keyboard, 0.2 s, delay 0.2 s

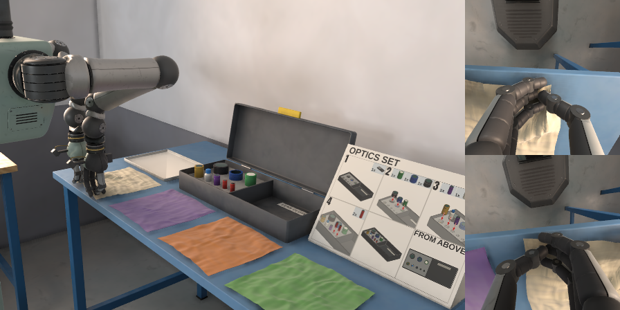R -451 631 1542, -2 100 1, -63 -2 78, 0, tips 0 0 138, 23 3 142, 0 11 145, -23 2 142. L -549 630 1667, 1 100 -1, -63 1 78, 0, tips 0 2 139, 23 -3 142, 0 -12 146, -23 -2 143. Base. Camera 647, 1 30 95, 100 -2 0

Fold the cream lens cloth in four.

R> thumb 0 3 0 index 0 -2 0 middle 0 -2 0 ring 0 -2 0 L> d1 index 0 1 0 middle 0 2 0 ring 0 1 0
